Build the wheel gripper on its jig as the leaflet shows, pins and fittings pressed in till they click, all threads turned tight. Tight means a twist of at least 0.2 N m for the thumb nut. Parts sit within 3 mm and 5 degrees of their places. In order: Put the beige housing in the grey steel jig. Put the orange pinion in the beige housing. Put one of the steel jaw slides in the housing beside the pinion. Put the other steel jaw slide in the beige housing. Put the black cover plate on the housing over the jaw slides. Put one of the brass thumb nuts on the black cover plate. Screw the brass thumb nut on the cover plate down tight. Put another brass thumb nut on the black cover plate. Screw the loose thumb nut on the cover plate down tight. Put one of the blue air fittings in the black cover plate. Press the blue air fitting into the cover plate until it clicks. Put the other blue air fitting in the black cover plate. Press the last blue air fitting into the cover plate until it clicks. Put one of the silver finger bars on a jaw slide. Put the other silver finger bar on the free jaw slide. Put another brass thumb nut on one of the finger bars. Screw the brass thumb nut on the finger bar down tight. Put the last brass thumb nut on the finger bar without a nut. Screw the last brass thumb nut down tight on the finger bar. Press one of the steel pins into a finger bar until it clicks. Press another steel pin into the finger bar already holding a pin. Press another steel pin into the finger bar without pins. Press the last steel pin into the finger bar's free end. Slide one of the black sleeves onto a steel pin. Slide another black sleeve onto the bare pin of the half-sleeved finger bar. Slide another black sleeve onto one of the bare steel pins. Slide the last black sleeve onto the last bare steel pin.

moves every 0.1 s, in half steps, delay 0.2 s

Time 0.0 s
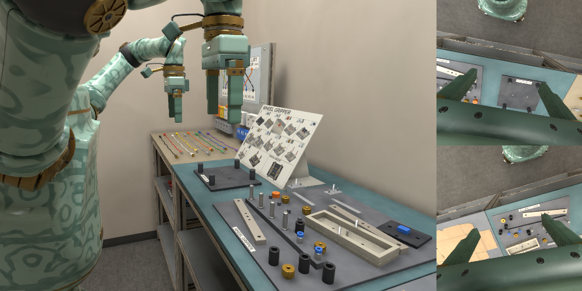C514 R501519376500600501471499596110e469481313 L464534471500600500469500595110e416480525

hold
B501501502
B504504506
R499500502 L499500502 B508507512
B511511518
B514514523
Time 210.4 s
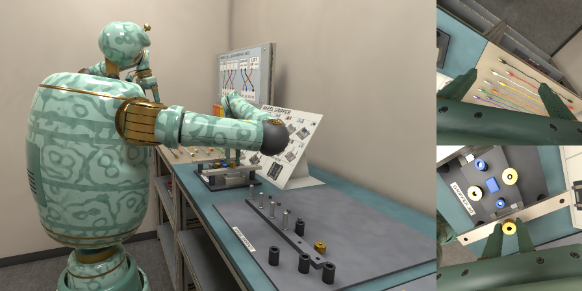C514 R512579495500600500600500495024e532540428 L421534572515598513434500575110e347502581

R500504500500608500500e500504500
R500504500500610500500e501498498
R500504500500610500500e501498498
R500504500500610500500e501502498
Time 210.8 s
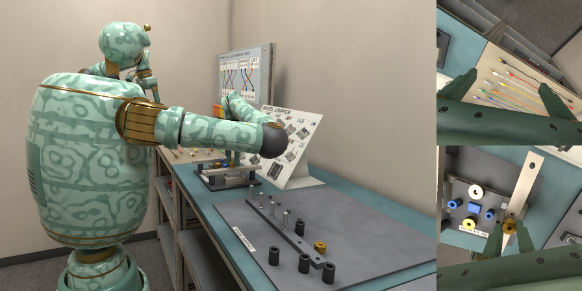C514 R512579495500600500566500425024e532540428 L421534572515598513434500575110e347502581

R500504500500608500500e501502498
R500504500502608501500e499502497
R500504500502610501500e499500496
R500504500502610501500
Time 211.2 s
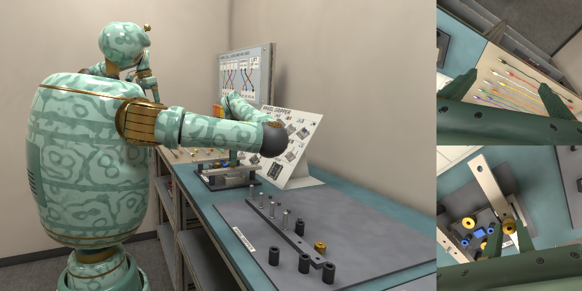C514 R512579495500600500492500400024e532540428 L421534572515598513434500575110e347502581

R500504500500608500500e500508500
R500504500500608500500e501500498
R500504500502610501500
R500504500502610501500
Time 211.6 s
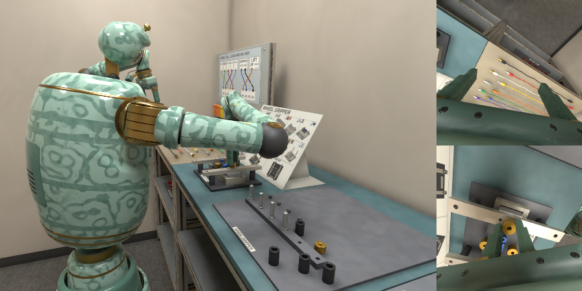C514 R512579495500600500423500437024e532540428 L421534572515598513434500575110e347502581

R500504500502602501500
R500504500500564500500
R500504500500524500500
hold
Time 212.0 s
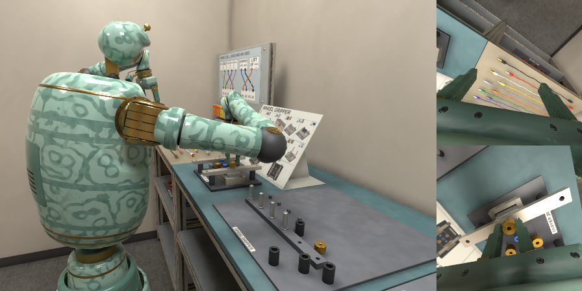C514 R512579495500600500400500499024e531544429 L421534572515598513434500575110e347502581

hold
R500500500
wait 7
R500498500500500500510
R500500500500500500507
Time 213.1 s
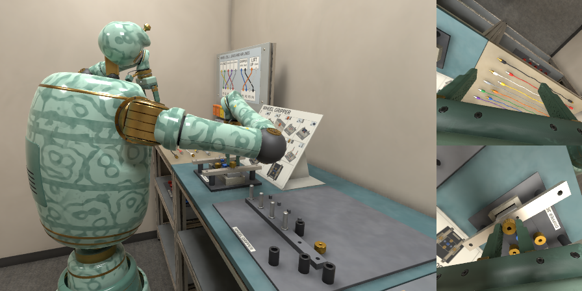C514 R512579495500600500400500501024e531544429 L421534572515598513434500575110e347502581

hold
hold
hold
R498500499500474500500e504484495
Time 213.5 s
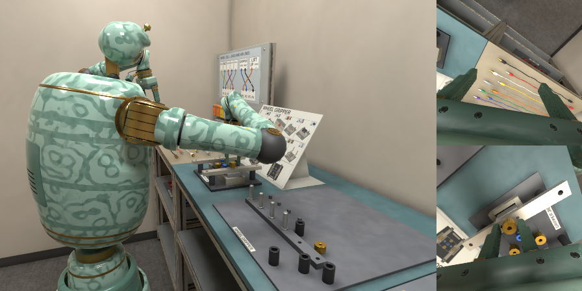C514 R512579495500600500400500501031e531544429 L421534572515598513434500575110e347502581

R500502500500432500500
R500502500500404500500
R500500500500396500500
R500498500500394500500
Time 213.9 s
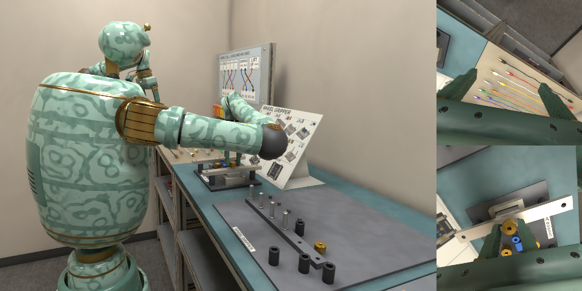C514 R512580495500600500409500459031e532540428 L421534572515598513434500575110e347502581

R500498500500394500500
R499500497500396500500
R499500497500396500500
R500500500500394500500
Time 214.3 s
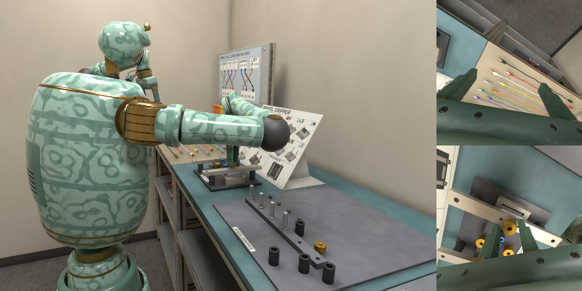C514 R512580495500600499474499403031e533534427 L421534572515598513434500575110e347502581

R500498500500394500500
R500498500500396500500
R501498498500396500500
R499500497500396500500
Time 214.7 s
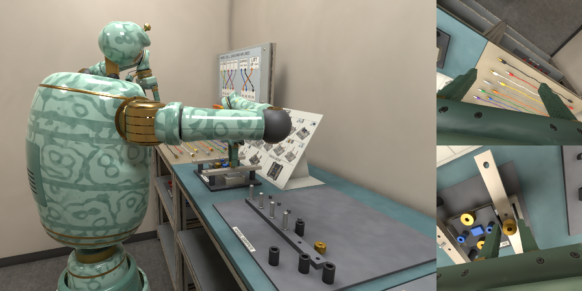C514 R512580495500600499541500409031e533529427 L421534572515598513434500575110e347502581

R498500499500396500500e501488498
R500498500500396500500
R500498500499394502500
R501498498499394502500
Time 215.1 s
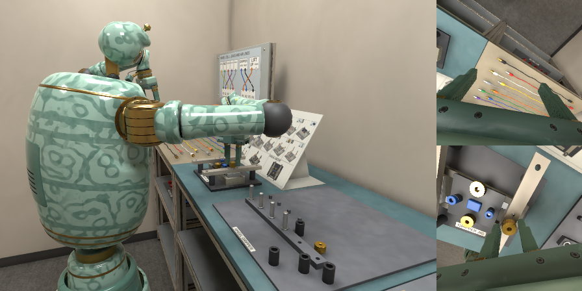C514 R512580495500600500593500464031e533525427 L421534572515598513434500575110e347502581

R498498499500396500500
R498500499500396500500
R500500500500394500500
R501498498500394500500
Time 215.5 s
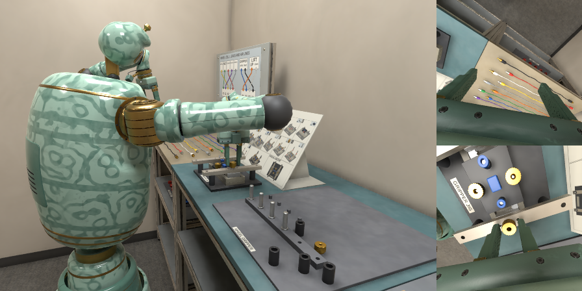C514 R512580495500600499591500541031e533521427 L421534572515598513434500575110e347502581

R501498498499396502500
R498500499499396502500
R498500499500396500500
R500498500500422500500
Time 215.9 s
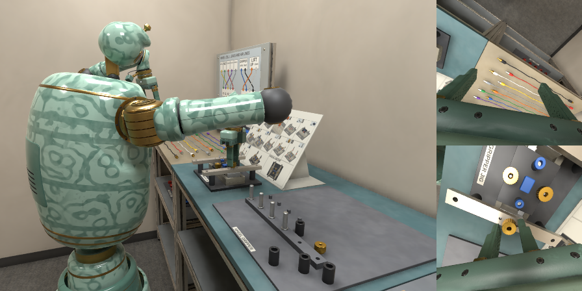C514 R512580495500600499535501593031e532517427 L421534572515598513434500575110e347502581

R501498498500464500500
hold
hold
R498500499500500500469
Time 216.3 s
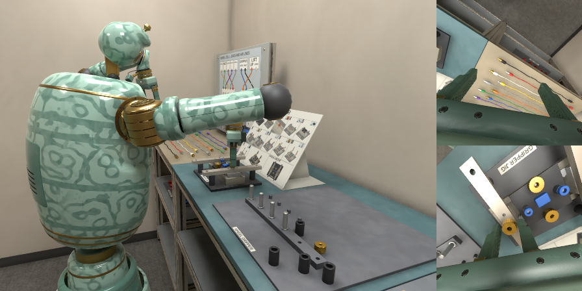C514 R512579495500600500501500600031e532515426 L421534572515598513434500575110e347502581

hold
hold
hold
hold
R498500499500530500500
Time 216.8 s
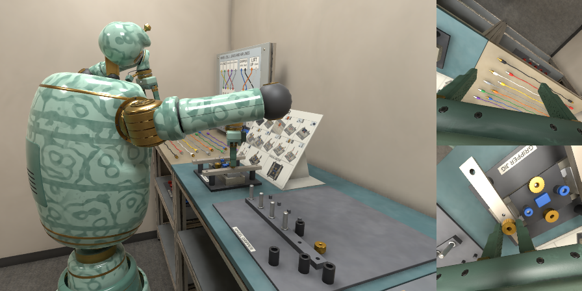C514 R512579495500600500500500600024e532515427 L421534572515598513434500575110e347502581

R498500499500574500500
R498500499500600500500
R500500500500610500500
R500500500502612501500
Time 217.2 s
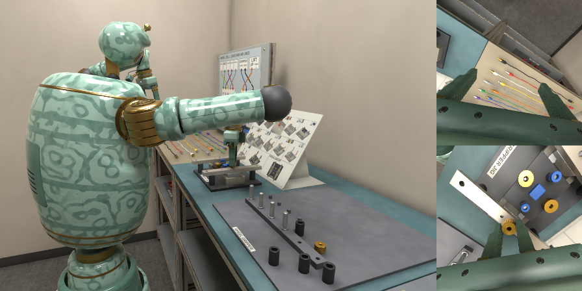C514 R512579495500600499544501590024e532517427 L421534572515598513434500575110e347502581

R500500500501610498500
R500500500501610498500
R499500502501610498500
R499500502501610498500
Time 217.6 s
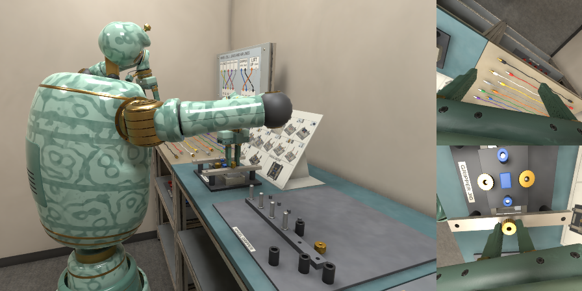C514 R512580495499600499596501529024e533521426 L421534572515598513434500575110e347502581

R500500500501610498500
R500500500501610498500
R500500500501610498500
R500500500501610498500
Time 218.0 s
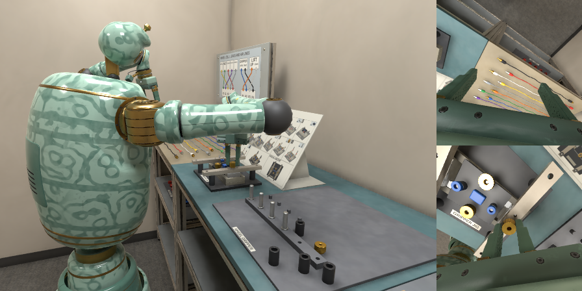C514 R512580495499600499586500449024e533526426 L421534572515598513434500575110e347502581

R500500500501610498500
R500498500501610498500
R500498500501610498500
R500498500500610500500
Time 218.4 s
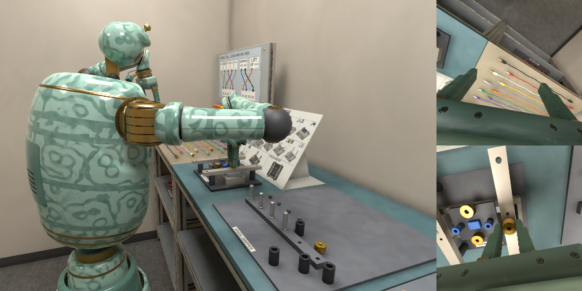C514 R512580495499600500522500402024e533531427 L421534572515598513434500575110e347502581

R500498500500610500500
R500498500500610500500e496532507
R500498500500610500500
R500498500500610500500
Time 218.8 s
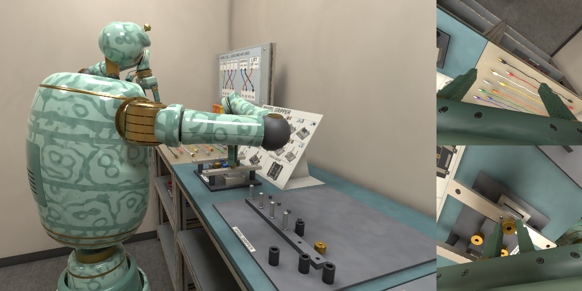C514 R512580495500600500443500418024e533537427 L421534572515598513434500575110e347502581

R500498500500610500500e497516503
R498498499500580500500
R498498499500536500500
hold
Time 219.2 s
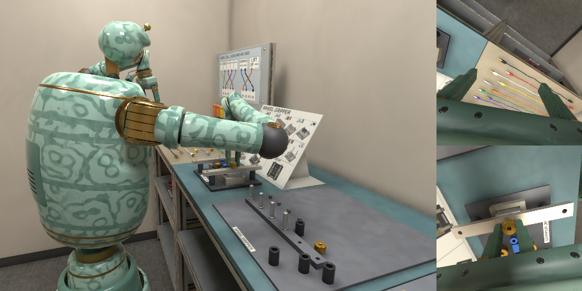C514 R512580495500600499403500478024e532541428 L421534572515598513434500575110e347502581

hold
R498498499500500500500
R498498499500500500510
R498498499500500500507
hold
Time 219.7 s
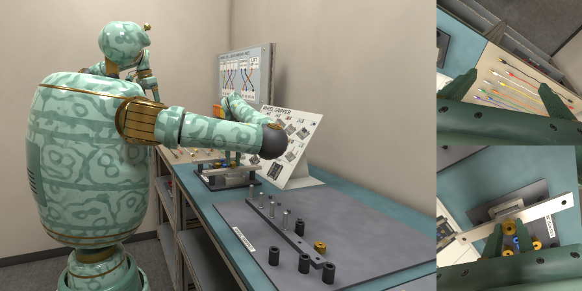C514 R512580495500600499402500481024e532541428 L421534572515598513434500575110e347502581

hold
hold
R500500500500472500500
R500500500500430500500
R501498498500404500500
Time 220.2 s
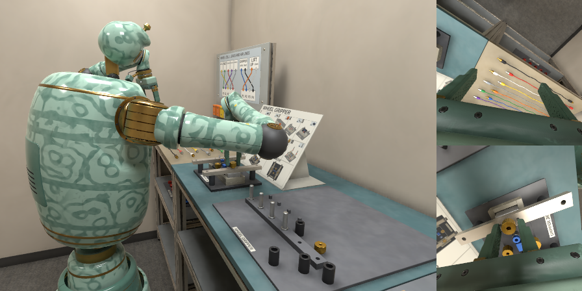C514 R512580495500600499402500479031e532540428 L421534572515598513434500575110e347502581

R501498498500396500500
R500500500500396500500
R498500499500396500500
R498498499500394500500
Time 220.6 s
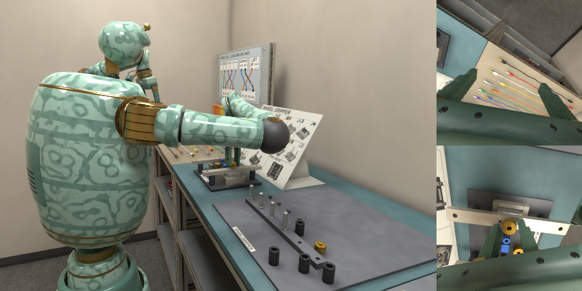C514 R512580495500600500439500421031e533535427 L421534572515598513434500575110e347502581

R501498498500394500500
R501498498500396500500
R500498500500396500500
R500498500500396500500
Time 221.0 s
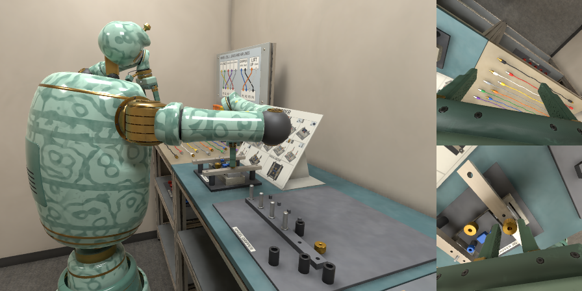C514 R512580495500600499513499401031e533529427 L421534572515598513434500575110e347502581

R498498499500396500500
R499500497499394502500
R501500498499394502500
R500498500500396500500
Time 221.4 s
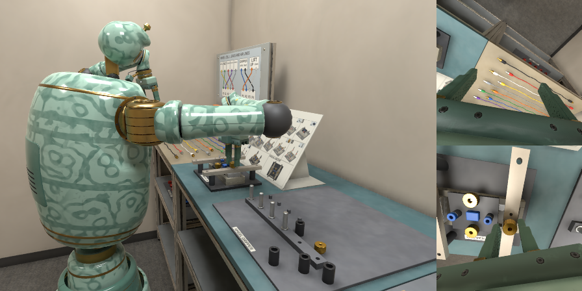C514 R512580495500600500579500439031e533525427 L421534572515598513434500575110e347502581

R500498500500396500500
R498500499500396500500
R500498500500394500500
R499498497500394500500
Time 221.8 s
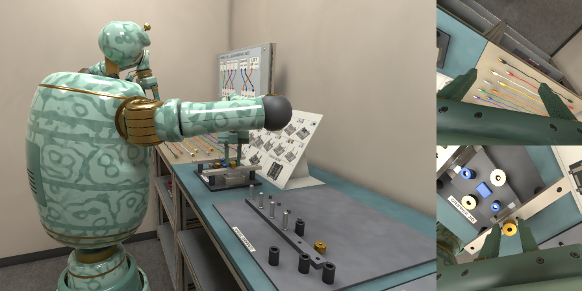C514 R512580495500600499599500513031e533520427 L421534572515598513434500575110e347502581

R501498498499396502500
R500500500499396502500
R500500500500396500500
R498498499500394500500
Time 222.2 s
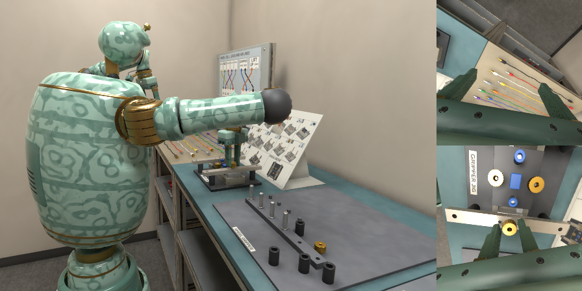C514 R512580495500600499561501579031e532516427 L421534572515598513434500575110e347502581

R498498499499394502500
R498500499499422502500
R500500500500464500500
hold
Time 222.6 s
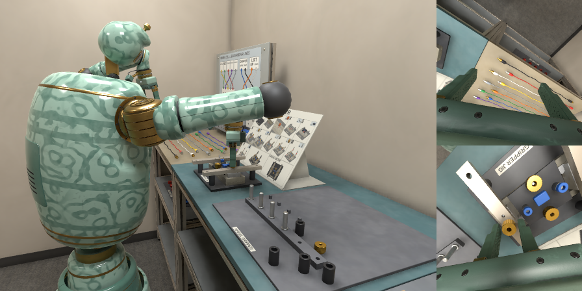C514 R512580495500600499489501599031e532513427 L421534572515598513434500575110e347502581

hold
R499498497500502500469
hold
R500498500
